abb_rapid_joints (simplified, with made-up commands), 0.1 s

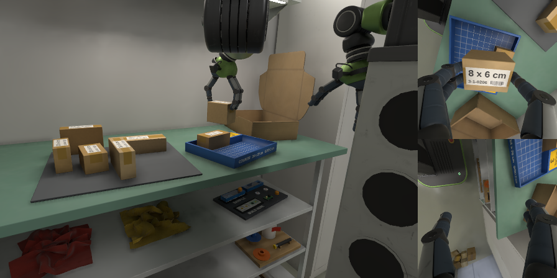R joints 2 -49 138 -1 -109 -2, 174 -224 179, 34 0 -94, 94 0 34, 126, tips 0 -75 146, 12 74 147, -12 74 147. L joints -42 5 98 -37 -85 -116, 450 -24 178, 0 0 -100, 91 42 1, 75, tips 0 46 145, 12 -46 146, -12 -46 146. Torso joints 840. Base. Camera -221 439 277, 82 -51 -27, -52 -85 4
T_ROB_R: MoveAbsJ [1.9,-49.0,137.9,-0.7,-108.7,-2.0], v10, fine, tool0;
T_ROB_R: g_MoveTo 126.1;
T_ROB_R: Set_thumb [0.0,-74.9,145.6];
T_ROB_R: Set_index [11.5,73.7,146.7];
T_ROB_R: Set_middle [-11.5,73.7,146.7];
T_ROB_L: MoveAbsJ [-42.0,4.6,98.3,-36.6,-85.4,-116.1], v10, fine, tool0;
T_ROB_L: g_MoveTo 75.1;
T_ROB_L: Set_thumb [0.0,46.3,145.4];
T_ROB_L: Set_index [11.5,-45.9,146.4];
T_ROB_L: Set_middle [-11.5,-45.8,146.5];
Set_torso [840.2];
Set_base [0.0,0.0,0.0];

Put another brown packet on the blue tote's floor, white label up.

T_ROB_R: MoveAbsJ [2.0,-49.0,137.9,-0.7,-108.7,-2.1], v10, fine, tool0;
T_ROB_R: Set_index [11.5,73.6,146.8];
T_ROB_R: Set_middle [-11.5,73.6,146.8];
T_ROB_L: MoveAbsJ [-48.3,14.2,84.8,-36.6,-82.7,-113.0], v600, fine, tool0;
T_ROB_L: g_MoveTo 60.5;
T_ROB_L: Set_thumb [0.0,40.0,145.3];
T_ROB_L: Set_index [11.5,-39.9,146.3];
T_ROB_L: Set_middle [-11.5,-39.3,146.4];
